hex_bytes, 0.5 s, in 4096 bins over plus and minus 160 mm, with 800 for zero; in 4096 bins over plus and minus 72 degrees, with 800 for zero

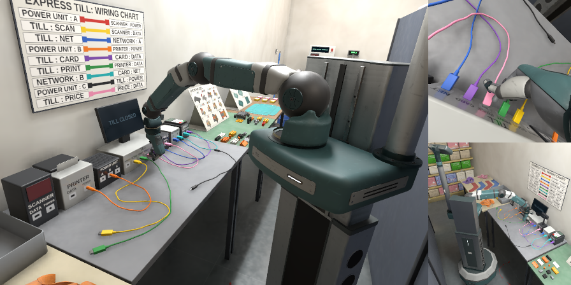R -263 506 1092, -50 80 34, 66 61 -45, 0, tips 54 53 113, 20 32 112, 5 37 70. Base. Camera 1343, 2 36 93, 100 -5 0

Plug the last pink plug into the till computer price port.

7DD7F77E7800800800FFF8008008008168E4892800800800800800800
